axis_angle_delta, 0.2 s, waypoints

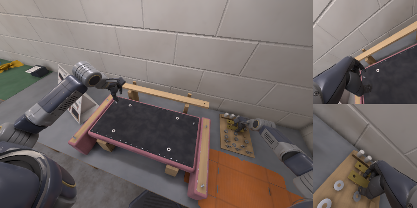R 608 -466 27, 0 0 -100, 99 -15 0, 19, tips 15 23 125, 16 70 126, 6 43 75, -10 40 66, -22 39 60. L 524 281 302, 0 0 -100, -100 -1 0, 25, tips 16 -19 124, 15 -74 125, 6 -44 74, -10 -40 66, -21 -39 59. Base. Camera 112 12 738, 66 10 -75, 16 -99 0

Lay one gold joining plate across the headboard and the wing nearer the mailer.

right position: 0.0 0.0 -0.4; gripper: 1.8; thumb: 0.0 0.1 0.0; index: 0.0 0.1 0.0; middle: 0.0 0.0 0.0; ring: 0.0 0.0 0.0; little: 0.0 0.0 0.0
left position: 0.0 0.0 0.0; gripper: 2.5; thumb: 0.0 0.0 0.0; index: 0.1 0.0 0.0; middle: 0.0 0.0 0.0; ring: 0.0 0.0 0.0; little: 0.0 0.0 0.0
base: 0.0 0.0 0.0
